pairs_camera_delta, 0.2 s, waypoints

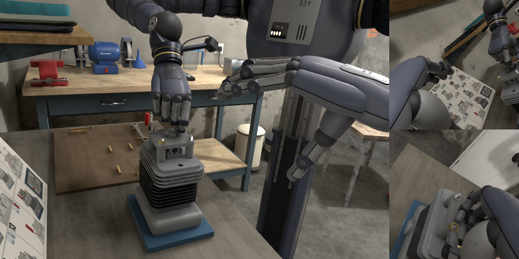R -37 2 621, -7 93 37, 24 37 -90, 6, tips 19 34 105, 18 65 107, 7 45 63, -10 41 57, -22 41 52. L 82 0 344, -57 53 63, 55 81 -18, 96, tips 15 12 123, 21 -106 124, 4 -107 125, -13 -107 121, -28 -103 103. Base. Camera 1286, 7 -93 -36

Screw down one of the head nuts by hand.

R: position x=+0 y=+1 z=+0 rotation rx=+1.1 ry=-13.9 rz=-5.5 grip=-1 thumb thumb_x=+0 thumb_y=+0 thumb_z=+0 index index_x=-1 index_y=+0 index_z=+1 middle middle_x=+0 middle_y=+0 middle_z=+0 ring ring_x=+0 ring_y=+0 ring_z=+0 little little_x=+1 little_y=+0 little_z=+0 | L: position x=+0 y=+1 z=+0 thumb thumb_x=+0 thumb_y=-1 thumb_z=+1 index index_x=+0 index_y=+0 index_z=+0 middle middle_x=+0 middle_y=+1 middle_z=+0 little little_x=+0 little_y=-2 little_z=+0 | base forward=+0 left=+0 turn_left=+0.0
